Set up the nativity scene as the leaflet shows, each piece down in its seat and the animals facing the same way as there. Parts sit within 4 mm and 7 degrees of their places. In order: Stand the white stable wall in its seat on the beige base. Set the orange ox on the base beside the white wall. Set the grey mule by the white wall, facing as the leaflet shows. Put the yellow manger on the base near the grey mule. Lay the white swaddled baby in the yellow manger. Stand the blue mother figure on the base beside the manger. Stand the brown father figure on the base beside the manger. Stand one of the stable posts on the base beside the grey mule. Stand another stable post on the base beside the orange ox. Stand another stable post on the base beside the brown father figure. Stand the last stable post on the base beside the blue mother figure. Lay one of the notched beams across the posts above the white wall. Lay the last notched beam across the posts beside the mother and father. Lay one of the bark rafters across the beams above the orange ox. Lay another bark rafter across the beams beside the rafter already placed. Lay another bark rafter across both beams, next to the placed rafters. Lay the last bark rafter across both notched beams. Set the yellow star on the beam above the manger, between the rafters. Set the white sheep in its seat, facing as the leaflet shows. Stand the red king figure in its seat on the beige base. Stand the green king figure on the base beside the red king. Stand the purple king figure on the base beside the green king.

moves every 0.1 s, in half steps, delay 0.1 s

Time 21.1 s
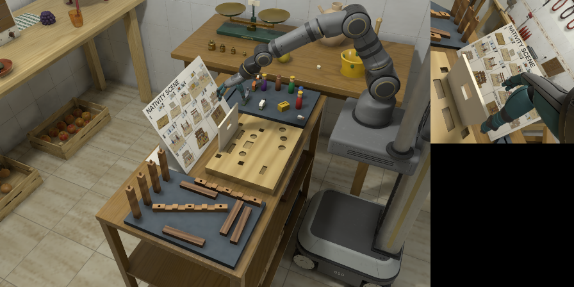C542 R507711555496600508400496500081t513491604i518587605m503588606e607635548

R536496600506462501500
R539496608506462501500
R543498617506460501500
R544500624506460501500e524518574
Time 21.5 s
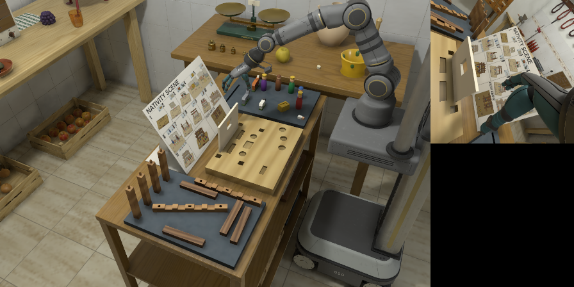C542 R513710571494599512402497478081t513491604i518588604m503588606e612635560

R547502627506458501500
R548504630508458502500
R549508628508458502500
R549510628507458504500
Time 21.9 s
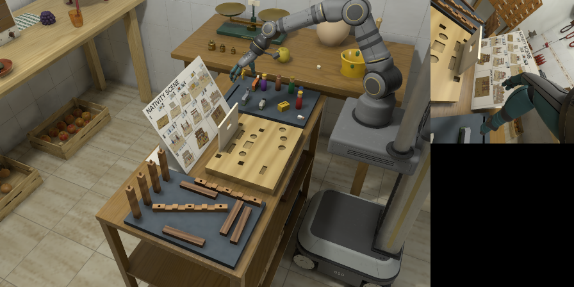C542 R520711592491599513411498455081t513491604i518588604m503589606e616638573

R547514627507458504500
R547518627507456504500
R546526625507454504500
R545536622507454504500
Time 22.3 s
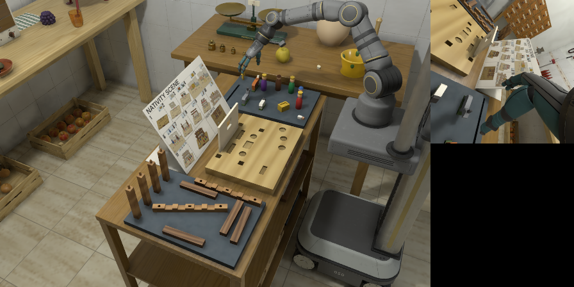C542 R528713613485598515425498434081t513491604i518588604m503589606e617647586

R542556610506452505500
R537578594506454505500
R527600564506462505500
R515608538505476503500
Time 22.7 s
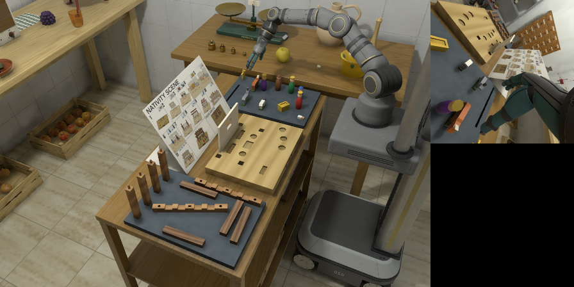C542 R535721633478597513446499416081t513491604i518588604m503589606e612666596

R506586516
R500556504502496501500
R500524500
R500510500
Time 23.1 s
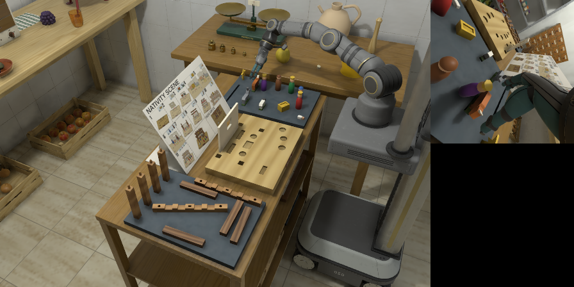C542 R537736637475596512456500410081t513491604i518588604m503589606e608680598

hold
hold
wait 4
R499498497
hold
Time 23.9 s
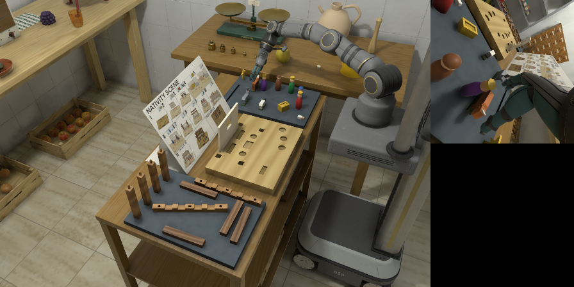C542 R537738637475596512456500410081t513491604i518588604m503589606e608681598

hold
R500500500
hold
hold
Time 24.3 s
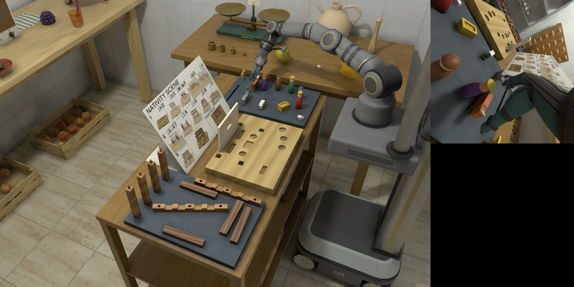C542 R537738637475596512456500410081t513491604i518588604m503589606e609680598

R500508500
R502520501
R502538501
R502548501499500502500
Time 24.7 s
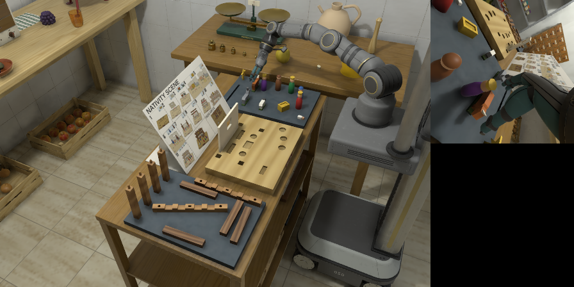C542 R537739637475596512456500410081t513491604i518588604m503589606e608681598

R502550501
R501544503
R500530500
R500518500
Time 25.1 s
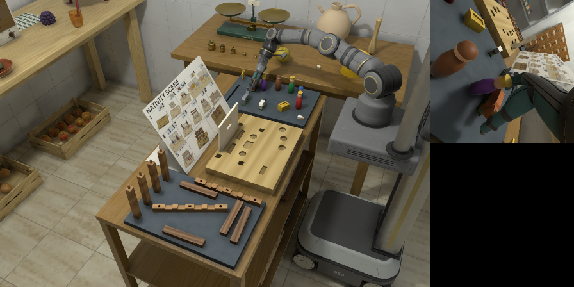C542 R537747637474596511456499410081t513491604i518588604m503589606e608686599

R500506500
hold
hold
Rt500506501i499495501m500498500
Rt500508501i499492501m500496500
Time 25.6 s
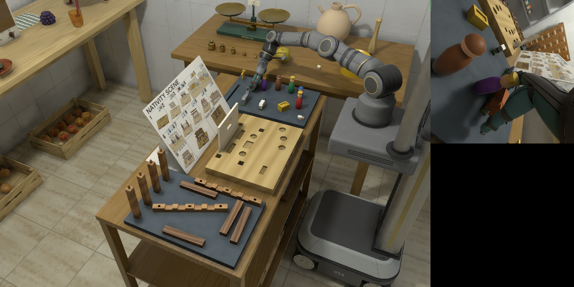C542 R537749637474596512456499410081t513491604i518588604m503588606e608687599

hold
Rt500505500i500495500m500496500
Rt500504500i500496500m500496500
Rt500504500i500496500
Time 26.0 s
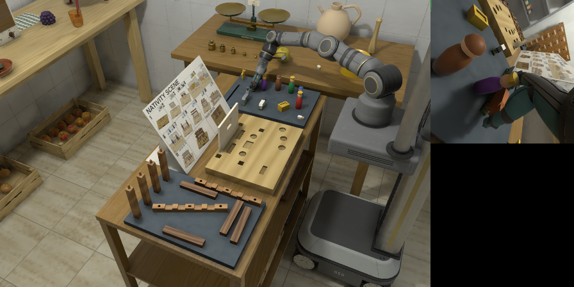C542 R537749637474596512456499410070t513499605i517579605m503584606e608687599

Rt500499500i500501500m500496500
Rm500496500
Rm500496500
Rm500496500
Rm500496500
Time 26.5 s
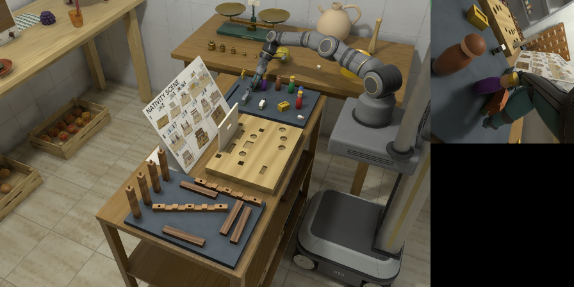C542 R537749637474596512456499410069t513498604i517580605m503579606e608687599

Rt500503500i500498500m500500499
Rt500505501
Ri500497501
R500498500i500498500m500498500
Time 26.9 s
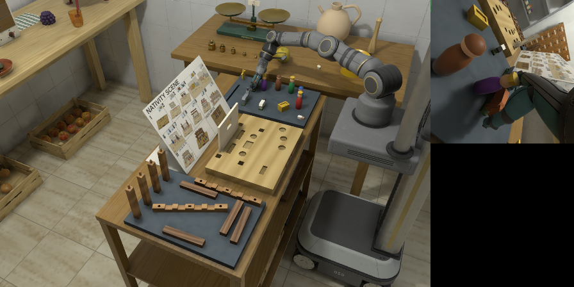C542 R537749637474596512456499410067t513499605i517579605m503579605e608687599

R500492500
R500480500
R501448498
R504416495
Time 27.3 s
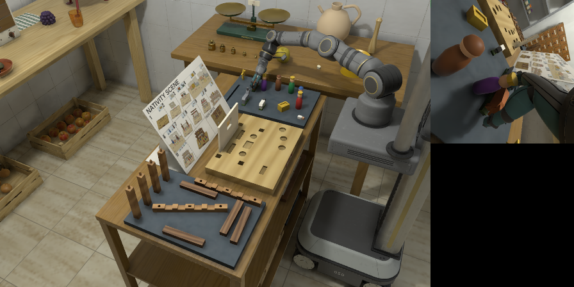C542 R537748637474596512456499410066t513499605i517578605m503579605e608687599

R507390486
R511378472
R512384448
R511396423
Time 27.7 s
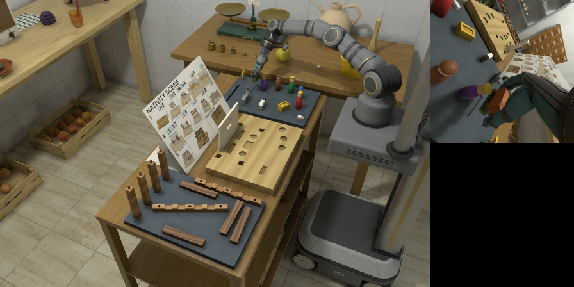C542 R538732636474596512456499410066t513499605i517578605m503579605e612674599

R504418400
R499436384
R492454376
R487466371
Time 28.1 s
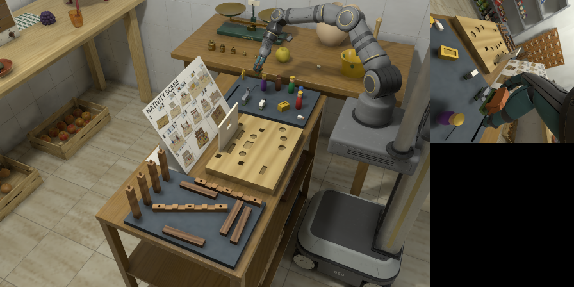C542 R539717621474596512456499410066t513499605i517578605m503579605e620654593

R481476370
R477482369
R474486371
R472490371
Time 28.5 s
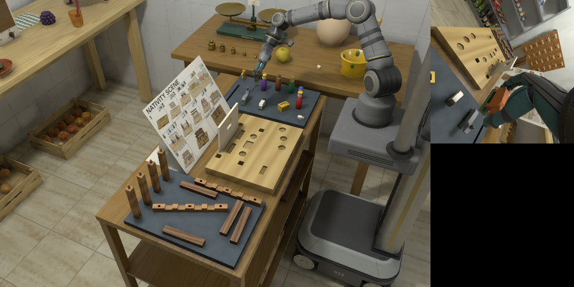C542 R536712599474596512456499410066t513499605i517578605m503579605e623642583

R467494371498500499500
R465496372
R461500374
R459502375
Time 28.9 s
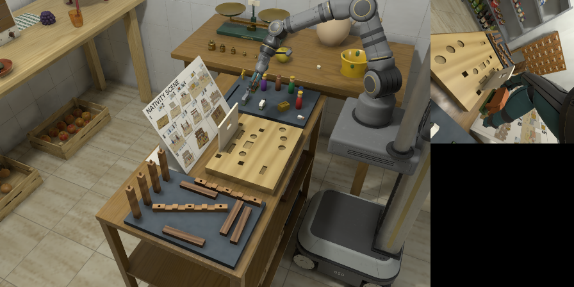C542 R531711576475596512456499410066t513499605i517578605m503579605e622637575

R454508375
R451510376500500500500
R448516379
R445522384
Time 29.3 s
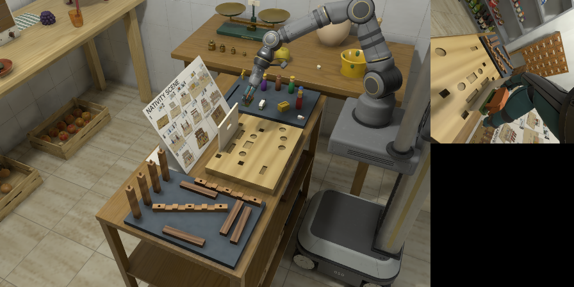C542 R524712555475596512456500410066t513499605i517578605m503579605e616636570

R440536391
R437552400
R440576422
R449596446
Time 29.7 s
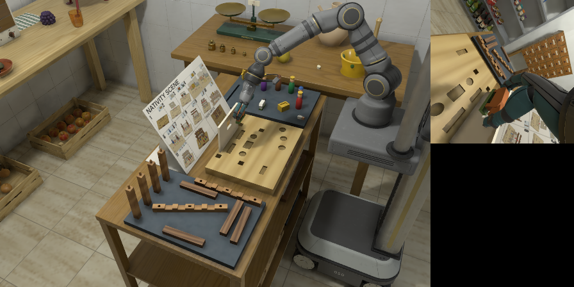C542 R514717536476596512456500410066t513499605i517578605m503579605e605640565

R463612471
R477612489
R489586499
R496552505
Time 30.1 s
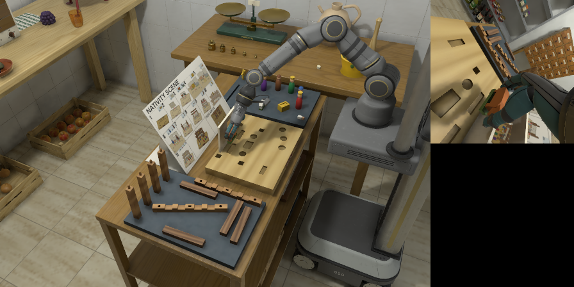C542 R506735528476596512456500410066t513499605i517578605m503579605e593651564

R501522503
hold
hold
hold
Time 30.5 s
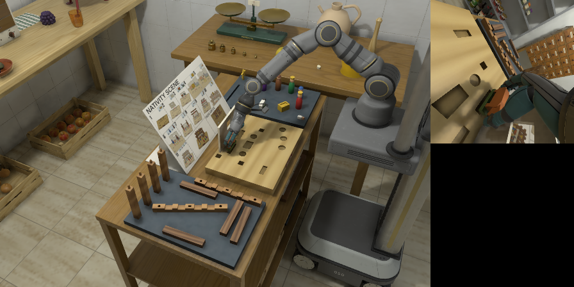C542 R506742528475596512456499410066t513499605i517578605m503579605e591655565

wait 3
R501498503
hold
hold
R501502503
R499506502
R498510499
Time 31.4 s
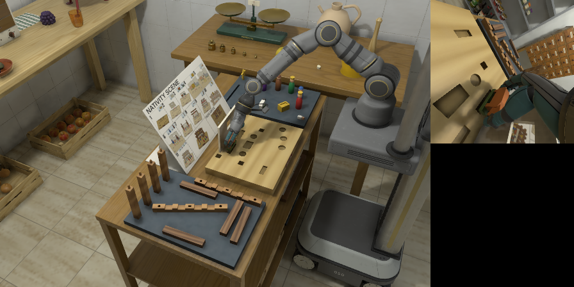C542 R506742528475596512456499410066t513499605i517578605m503579605e591655566

R498510499
R498508499502500501500
R500508500
R500508500
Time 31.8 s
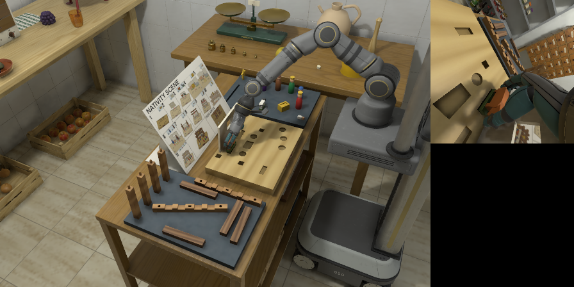C542 R506744528475596512456500410066t513499605i517578605m503579605e590656566

R502510501
R501512503
R501512503
hold
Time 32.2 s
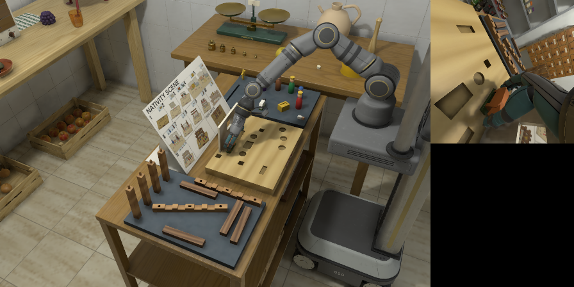C542 R506746528475596513456500410066t513499605i517578605m503579605e589657566

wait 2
Rt500502500
Rt500501500i500499500m500499500
Rt500499500i500501500m500501500
Rt500498500i500502500m500502500
Rt500498500i500502500m500502500
Rt500497500i500503500m500503500
R500500500t500494499i500507500m500507500
Ri500505500
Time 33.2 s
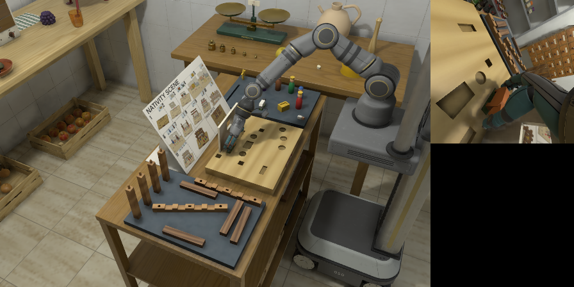C542 R506746528475596513456500410071t513497605i518581605m503581605e589657566

Ri500504499
Ri500501500
hold
Rt500499500
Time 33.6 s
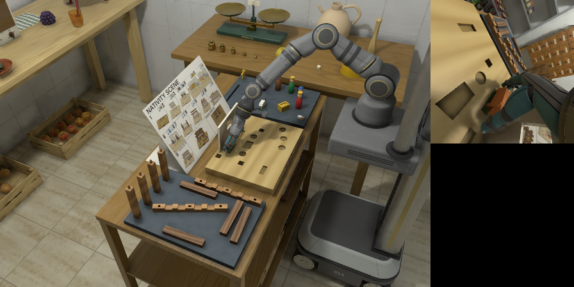C542 R505747528475596513456500410081t513492604i518587605m503587605e589657566

hold
hold
hold
R501490503
R501482503
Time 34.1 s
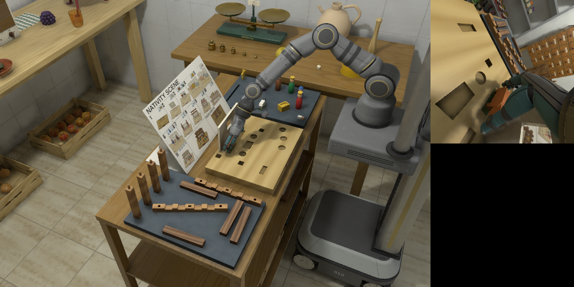C542 R505747528475596513456500410081t513491604i518587605m503587605e589657566

R502466501
R502452501
R502434501
R505418503
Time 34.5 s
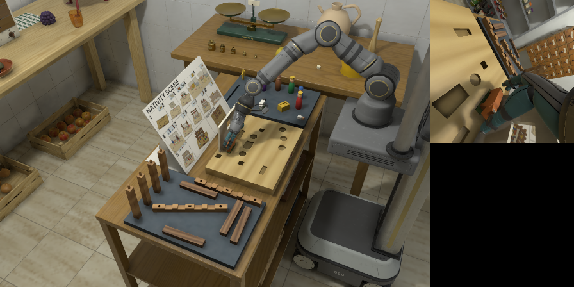C542 R506741528475596513456500410081t513491604i518587605m503587605e591655565

R518402509500500496500
R536392522502500492500
R552404552502500487500
R562426582503502484500
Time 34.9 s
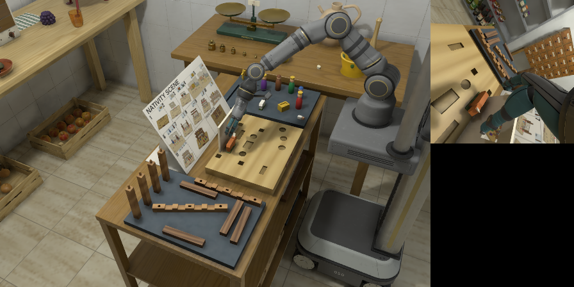C542 R509724530477596513456502410081t513491604i518587605m503587605e597646563

R563454609502502483500
R556470623503502484500
R548484630503502484500
R541490636503500484500
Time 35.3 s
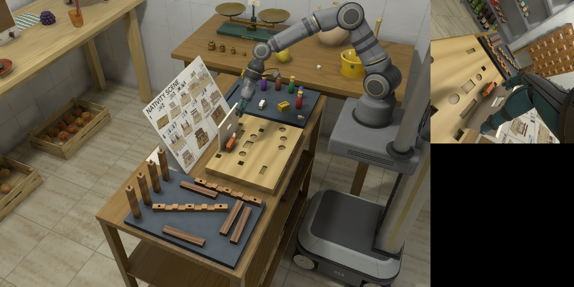C542 R519716548485598515455507411081t513491604i518587605m503587605e607639566

R535496637503500484500
R529500641503502486500
R523504640503502486500
R516508639503502486500
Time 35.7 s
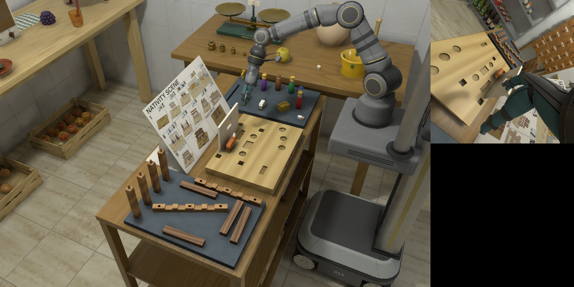C542 R526715571494598517455512411081t513491604i518587605m503587605e610640572

R510514639503502486500
R501520639504502487500
R493532632504502487500
R483548621504500487500
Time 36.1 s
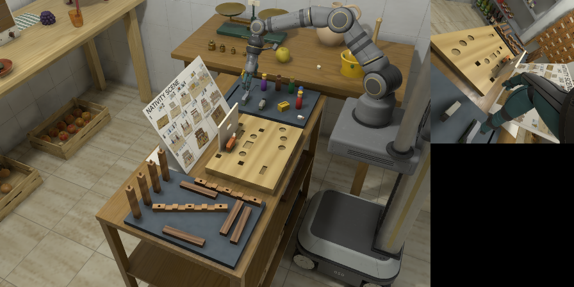C542 R527718594502598518456517412081t513491604i518587605m503587605e606649580

R479572592504500487500
R477590565503502490500
R483580534503502495500
R490556515
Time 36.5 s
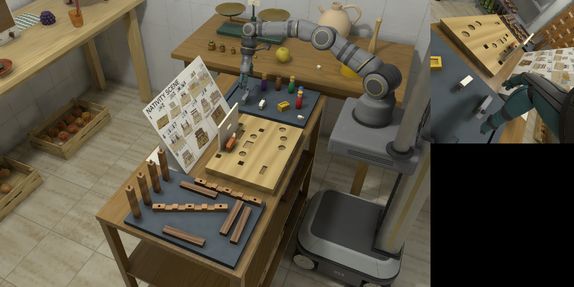C542 R524730610510598519457521412081t513491604i518587605m503587605e596668585

R496526503
R498510499
hold
hold
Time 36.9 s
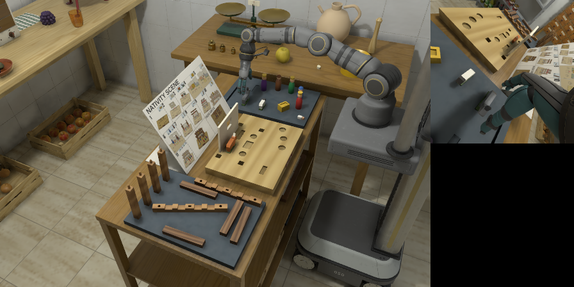C542 R523735611510598520456522413081t513491604i518587605m503587605e593675585

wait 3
R500510500
R501522498
R501540498502498501500
R501548498
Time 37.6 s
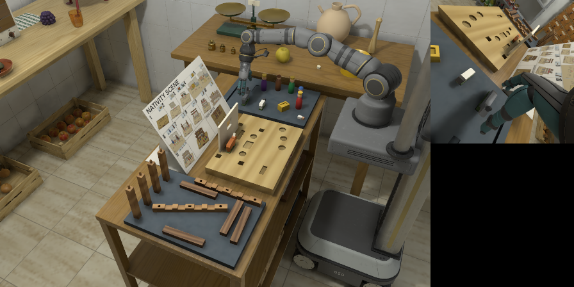C542 R523737611510598520456522413081t513491604i518587605m503587605e593675585

R501550498
R501546498
R500532500
R500516500
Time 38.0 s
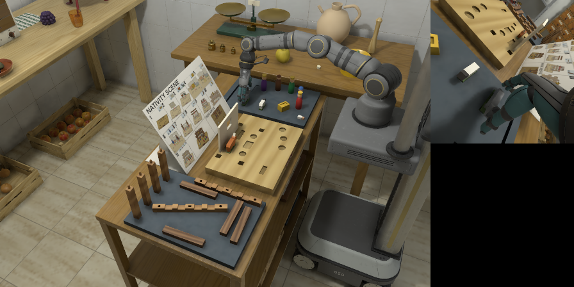C542 R523746610509597521457523413081t513491604i518587605m503587605e593677585

hold
R502502501
hold
hold
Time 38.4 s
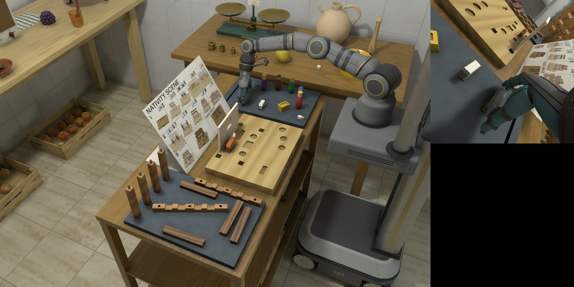C542 R523747610509597521457523413081t513491604i518587605m503587605e593678585

R500498500
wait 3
Rt500503500i500498500m500497500
Rt500505500i500495500m500494500
Rt500506500i500495500
Rt500506500i500495500m500494500
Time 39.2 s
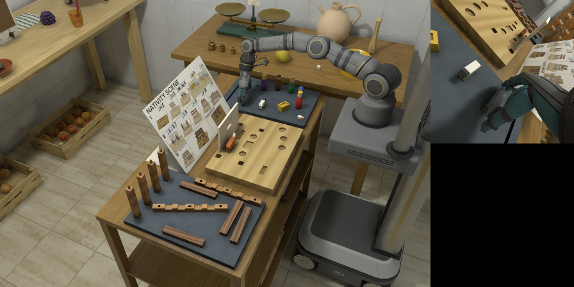C542 R523747610509597521457523413078t513494604i518584605m503585605e593678585

Rt500507500i500494500m500494500
Rt500507500i500494500m500495500
Rt500502500i500495500m500499500
Rt500505501i500498501m500499501
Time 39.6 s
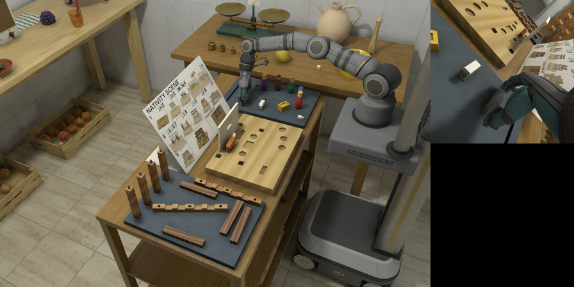C542 R523747610509597521457523413066t513500604i518578605m503579605e593678585

Rm500499500
hold
hold
R500492500
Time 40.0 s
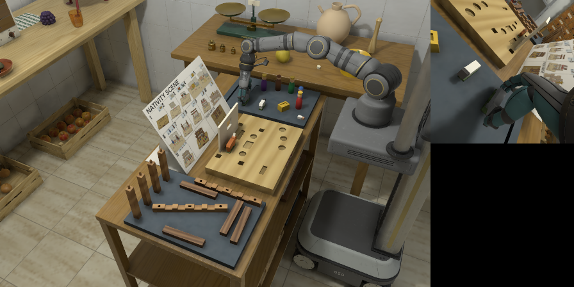C542 R523747610509597521457523413066t513500604i518579606m503579605e593678585

R500480500500502500500
R501448498500508500500
R500418496500520500500
R501410485500542500500
